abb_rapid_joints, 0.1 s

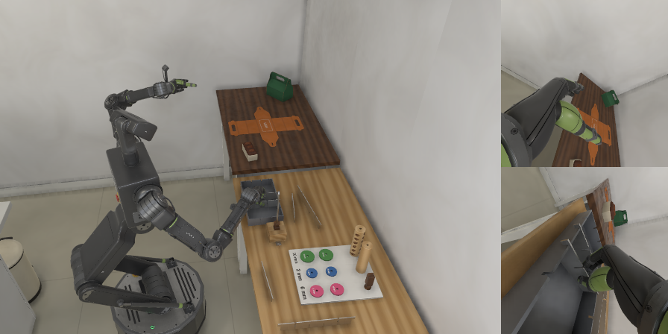R joints 35 22 -26 95 48 -67 -58, 582 -116 36, 53 -7 -84, 22 97 6, 0, tips 14 40 125, 24 53 125, 6 53 125, -10 38 58, -22 42 51. L joints 6 101 30 124 -128 91 -21, 440 474 452, 97 3 -24, 10 -97 24, 96, tips 15 12 123, 21 -106 124, 4 -106 125, -13 -107 122, -28 -104 102. Torso joints 343. Base. Camera -109 -1424 1441, 34 71 -62, 90 -43 1
T_ROB_R: MoveAbsJ [34.9,22.0,-26.0,94.9,48.0,-67.1,-57.8], vmax, fine, tool0;
T_ROB_R: g_MoveTo 0.0;
T_ROB_R: Set_thumb [14.4,40.5,124.5];
T_ROB_R: Set_index [23.9,53.5,125.5];
T_ROB_R: Set_middle [5.9,53.3,125.4];
T_ROB_R: Set_ring [-10.0,37.8,58.2];
T_ROB_R: Set_little [-21.7,41.7,51.1];
T_ROB_L: MoveAbsJ [6.1,100.6,30.2,124.1,-127.9,91.4,-20.5], vmax, fine, tool0;
T_ROB_L: g_MoveTo 96.0;
T_ROB_L: Set_thumb [15.0,12.0,123.1];
T_ROB_L: Set_index [21.1,-105.7,124.2];
T_ROB_L: Set_middle [3.9,-106.2,125.3];
T_ROB_L: Set_ring [-12.6,-106.9,121.5];
T_ROB_L: Set_little [-28.2,-104.4,102.2];
Set_torso [343.0];
Set_base [0.0,0.0,0.0];

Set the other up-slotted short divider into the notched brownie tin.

T_ROB_R: MoveAbsJ [34.9,22.0,-26.0,94.8,48.0,-67.0,-57.9], vmax, fine, tool0;
T_ROB_R: Set_thumb [14.4,38.3,124.5];
T_ROB_R: Set_index [23.9,55.5,125.5];
T_ROB_R: Set_middle [5.3,55.3,125.3];
T_ROB_R: Set_ring [-10.2,37.8,58.3];
T_ROB_R: Set_little [-20.9,40.9,51.8];
